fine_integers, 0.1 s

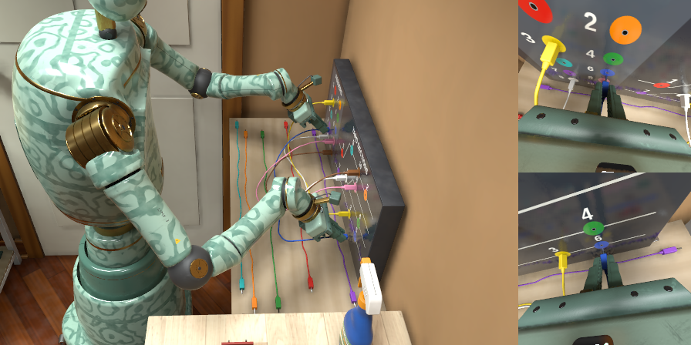R 600 -215 77, 71 -4 -70, -7 -100 -2, 11. L 624 146 152, 70 -3 -71, -5 -100 -1, 11. Base. Camera 257 -1037 1026, 11 74 -66, 99 -12 4
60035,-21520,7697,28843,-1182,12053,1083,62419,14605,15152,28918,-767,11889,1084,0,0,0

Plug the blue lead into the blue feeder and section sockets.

60590,-21488,7638,28862,-1218,12051,0,62865,14551,15193,28914,-771,11898,0,16,-1,-1
